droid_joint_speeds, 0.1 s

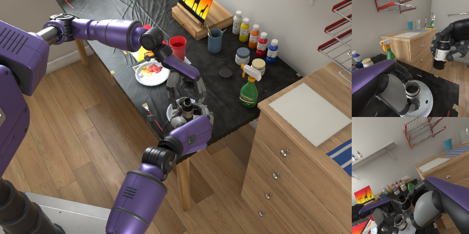R joints 70 -3 -80 80 50 -29 87, 668 463 202, -33 82 -47, 93 38 0, 39, tips 27 48 218, 41 113 219, 11 114 219, -17 75 98, -39 73 89. L joints -21 62 24 113 79 -52 24, 621 608 59, 7 -50 -86, -99 -14 0, 63, tips 26 -37 218, 41 -125 219, 10 -125 219, -17 -74 98, -39 -73 89. Torso joints 402. Camera 865 -407 1339, -17 58 -80, 97 22 -5

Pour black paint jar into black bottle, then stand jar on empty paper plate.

[0.00, 0.00, 0.00, 0.00, 0.00, 0.00, 0.00, 0.86, 0.000, 0.000, 0.000, 0.000, 0.000, 0.000, 0.000, 0.000, 0.000, 0.000, 0.000, 0.000, 0.000, 0.000, 0.000, 0.00, 0.00, 0.00, 0.00, 0.00, 0.00, 0.00, 0.72, 0.000, 0.000, 0.000, 0.000, 0.000, 0.000, 0.000, 0.000, 0.000, 0.000, 0.000, 0.000, 0.000, 0.000, 0.000, 0.000]
